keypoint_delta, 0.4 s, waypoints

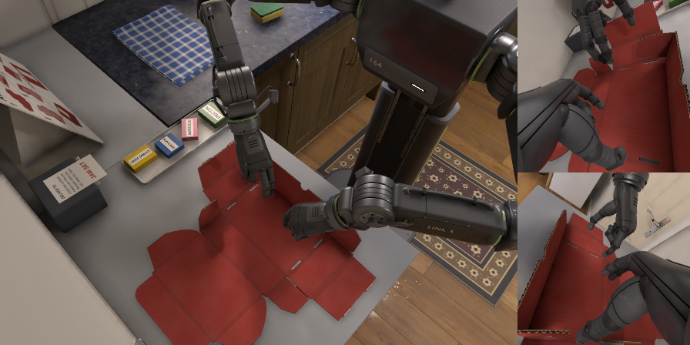R 18 728 502, 0 100 0, 38 0 -93, 78, tips 13 -6 104, 20 85 105, 5 86 105, -8 34 56, -18 33 50. L 111 757 396, 1 100 9, 99 1 -13, 40, tips 13 -4 103, 13 -76 105, 5 -37 62, -8 -34 55, -18 -33 50. Base. Camera 841, 2 82 57, 100 -2 0

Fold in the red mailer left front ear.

R516573480501499506498500495t500499500i500501500m500501500r500500501l500500500 L576502498498494549490498513t499504498i499498497m500500501r500499500l500500500 B500500500
